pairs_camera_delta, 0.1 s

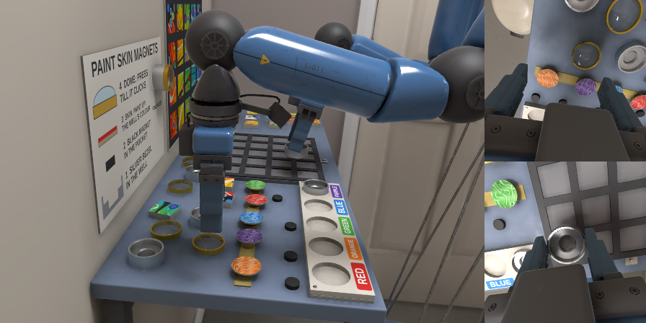R 118 -45 896, -29 88 38, 9 -36 93, 50. L -41 62 576, -4 93 36, -1 -37 93, 94. Base. Camera 362, 4 -93 -36

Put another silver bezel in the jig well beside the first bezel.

R: position x=+8 y=+20 z=-49 rotation rx=-0.4 ry=-0.1 rz=-0.2 grip=-8 | L: position x=+0 y=+0 z=+0 | base forward=+0 left=+0 turn_left=+0.0
